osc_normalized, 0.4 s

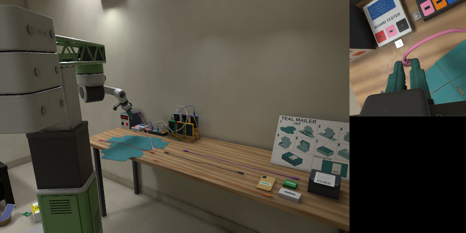R 941 -88 169, 41 -24 -88, -76 -62 -18, 12. Base. Camera -946 -432 626, 97 -1 -25, -2 -100 -3

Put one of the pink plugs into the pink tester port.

[0.483, -0.072, -0.247, -0.312, -0.051, 0.217, 1.00, 0.000, 0.000, 0.000]
